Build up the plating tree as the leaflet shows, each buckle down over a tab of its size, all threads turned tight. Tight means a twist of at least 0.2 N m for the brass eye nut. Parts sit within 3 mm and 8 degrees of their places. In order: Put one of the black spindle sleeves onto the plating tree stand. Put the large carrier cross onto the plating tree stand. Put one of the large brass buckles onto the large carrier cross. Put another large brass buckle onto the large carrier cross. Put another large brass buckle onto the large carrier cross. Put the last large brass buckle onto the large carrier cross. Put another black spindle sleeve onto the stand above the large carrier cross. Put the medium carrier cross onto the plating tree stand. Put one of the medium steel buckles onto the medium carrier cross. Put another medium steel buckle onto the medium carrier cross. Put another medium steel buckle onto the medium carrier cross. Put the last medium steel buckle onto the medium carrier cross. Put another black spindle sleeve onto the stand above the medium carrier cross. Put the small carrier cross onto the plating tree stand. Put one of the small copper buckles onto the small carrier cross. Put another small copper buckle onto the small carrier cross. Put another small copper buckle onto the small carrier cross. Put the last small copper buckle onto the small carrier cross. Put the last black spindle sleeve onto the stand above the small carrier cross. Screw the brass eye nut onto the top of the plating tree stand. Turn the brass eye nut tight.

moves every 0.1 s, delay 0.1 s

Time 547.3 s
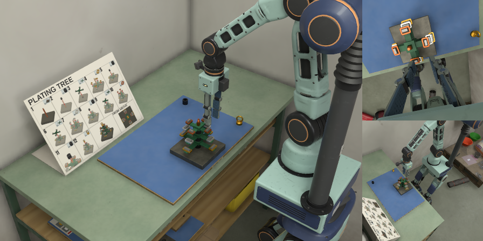C538 R526745570499600501562500578036e578621523

R496510550
R488514551
R485514550
R483514549
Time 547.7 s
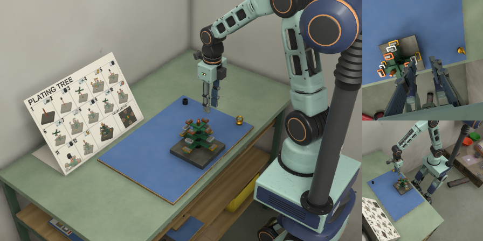C538 R525749591500600500562500578036e572625536

R482514549e484523538
R481514548
R481514548
R479515547
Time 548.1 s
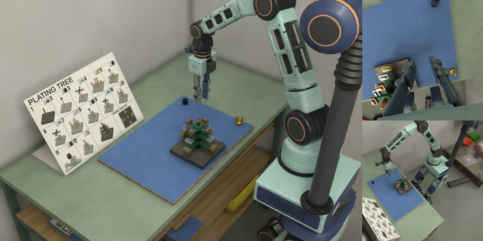C538 R517754612500600500562500578036e565635553

R479517547501499501500
R480518547
R481520546
R481522543
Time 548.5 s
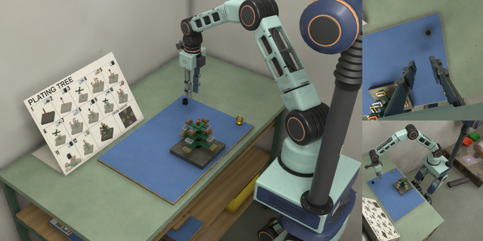C538 R509762633500600499562500579036e557651568

R484523536
R489522524
R494516512502500501500
hold
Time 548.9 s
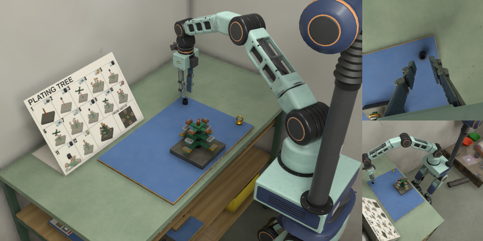C538 R504771646500600500562500579036e551669578

hold
hold
R500500500
R500504500
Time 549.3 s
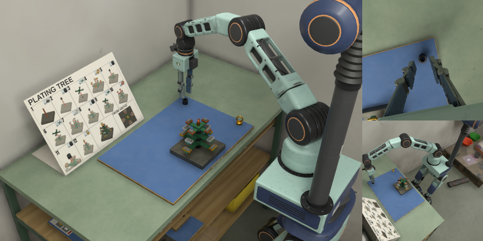C538 R503772646499600501562500579036e551670579

R500511500
R500517500
R500518500
R500515500
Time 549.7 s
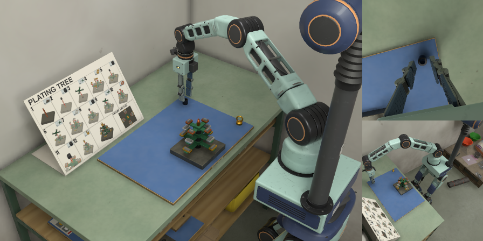C538 R503777646499600501562500579036e550672579

R499510500
R499506501
R500503500
hold
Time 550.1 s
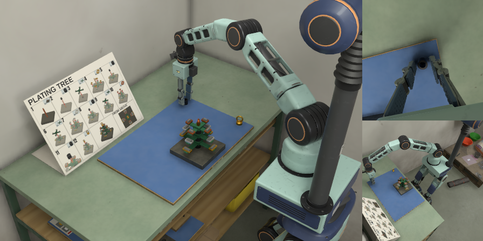C538 R503781646499600501562500579036e550675580

hold
hold
R500500500500500500480
hold
hold
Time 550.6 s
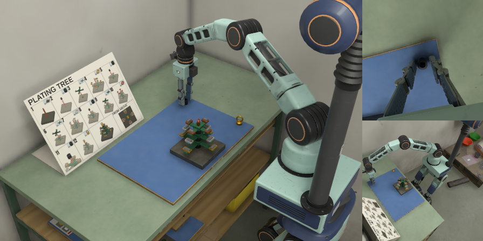C538 R503781646499600501562500579033e550675580

hold
hold
hold
R500494499
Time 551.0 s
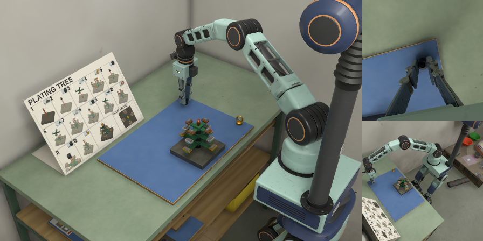C538 R503781646499600501562500579021e550675580

R501484496
R502473486500499500500
R504467473500498500500
R505467462499497499500
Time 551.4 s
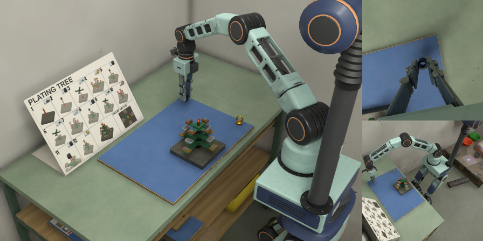C538 R504775644499600501561500579021e551668578

R506469457499497499500
R506472455499497499500
R507474454499496500500
R507475454499496500500
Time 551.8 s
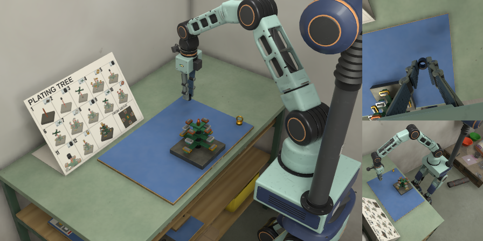C538 R506760624499600502557499582021e556649565

R507475452499496499500
R506477452499496499500
R507478452499496499500
R507478452498497499500
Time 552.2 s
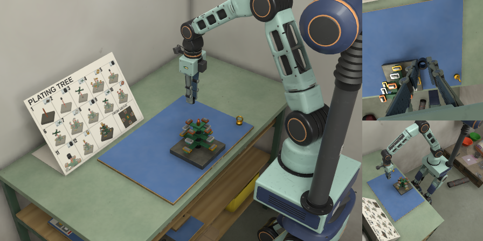C538 R509750603499600502552499585021e562635550

R507479451498497499500
R507482451499496500500
R507484450499496500500
R506491457
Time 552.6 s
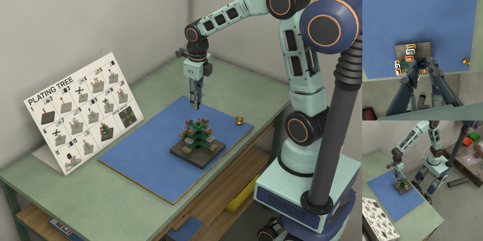C538 R512741581498600502547499588021e570626535

R504502470499499499500
R501507483
R500504493
hold
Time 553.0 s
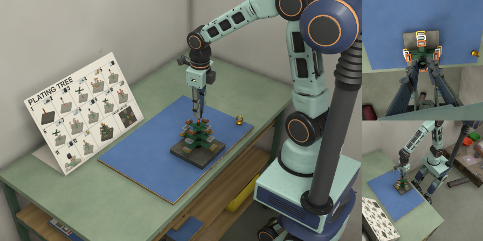C538 R513741570499600501546499589021e574623527

hold
hold
R500504500
R500508500
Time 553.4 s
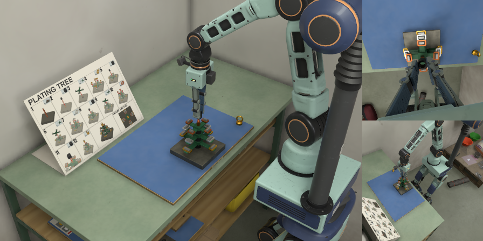C538 R514741570499600501546500589021e574623527

R500510500
R499510500
R500511500
R500511501
